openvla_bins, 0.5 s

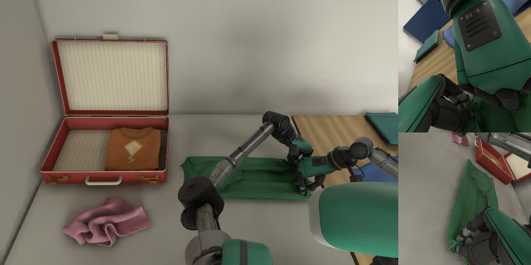R 329 180 966, -4 75 66, -98 -17 14, 1, tips 13 33 124, 22 49 125, 3 49 125, -13 48 121, -28 49 109. L 328 113 1045, -3 76 65, -98 10 -16, 2, tips 15 -36 124, 23 -54 126, 3 -53 125, -13 -47 122, -28 -49 109. Base. Camera 769, 4 -76 -65

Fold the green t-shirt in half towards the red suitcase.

121 104 107 128 128 128 0 128 129 128 127 127 127 128 127 128 128 128 128 128 128 128 121 104 107 128 128 128 0 128 126 126 128 130 127 128 129 127 128 128 128 128 128 128 128 128 128
